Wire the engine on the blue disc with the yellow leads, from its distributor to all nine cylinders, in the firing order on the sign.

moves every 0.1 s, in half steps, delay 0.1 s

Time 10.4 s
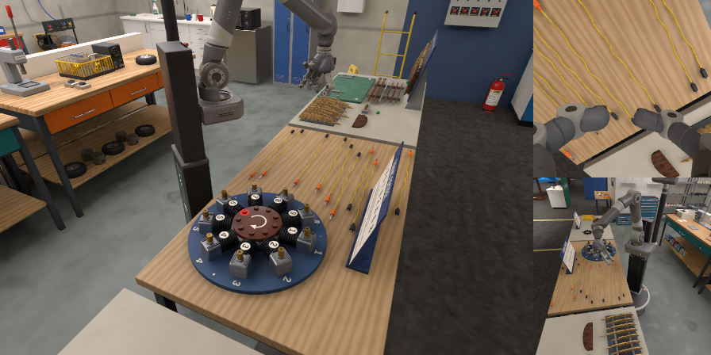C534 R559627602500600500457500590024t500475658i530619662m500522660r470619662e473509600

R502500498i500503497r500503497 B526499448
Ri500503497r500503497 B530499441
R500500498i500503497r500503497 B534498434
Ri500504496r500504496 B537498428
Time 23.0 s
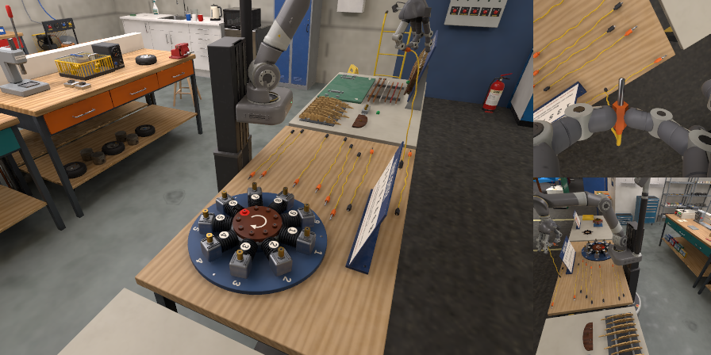C534 R637575589500600500579500561007t500482658i530596676m500512661r470595676e540516597

R516500513500434500500
R516500513499434498500
R517500515499432498500
R519500514500434500500
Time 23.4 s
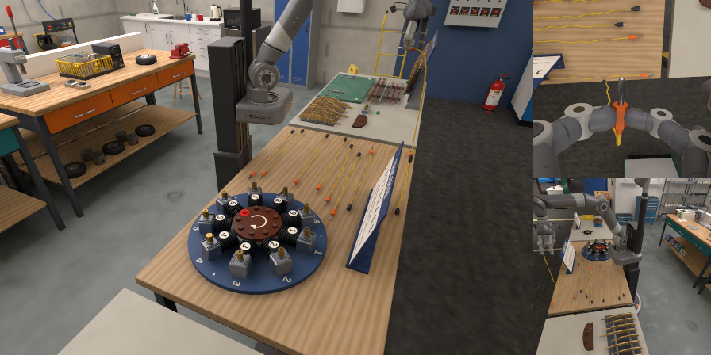C534 R641576592500600500539500592007t500482658i530596676m500512661r470595676e543518596

R519498514500434500500
R518500512500440500500
R509500506500464500500
R502500503
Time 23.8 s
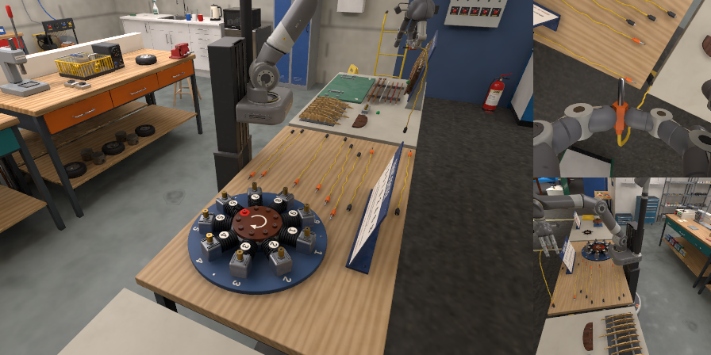C534 R645576595500600500493500600007t500482658i530596676m500512661r470595676e547520595

hold
hold
R508500504500470500500
R514500510500442500500
